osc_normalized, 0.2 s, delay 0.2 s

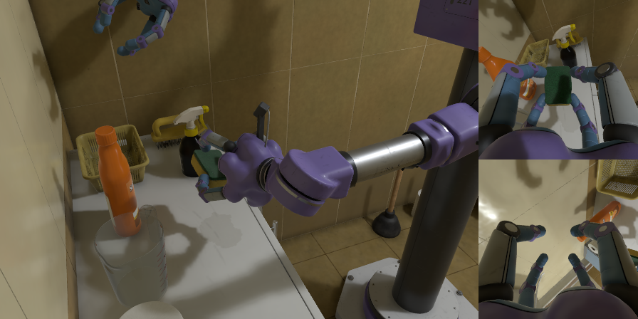R 749 -494 371, 87 21 -45, -33 92 -21, 74, tips 0 -47 179, 47 0 178, 0 47 178, -47 0 179. L 697 -187 171, -6 -91 -41, -91 -11 39, 70, tips 0 45 179, 45 0 179, 0 -45 179, -45 0 179. Camera 1081 394 674, -49 -65 -58, -79 61 -2

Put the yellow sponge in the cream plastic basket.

[-0.037, 0.184, 0.024, -0.011, -0.077, 0.200, 0.24, 0.000, 0.000, 0.000, 0.000, 0.000, 0.000, 0.000, 0.000, 0.000, 0.000, 0.000, 0.000, 0.032, -0.043, 0.201, -0.117, -0.183, -0.060, 0.43, 0.000, 0.000, 0.000, 0.000, 0.000, 0.000, 0.000, 0.000, 0.000, 0.006, -0.003, 0.000]
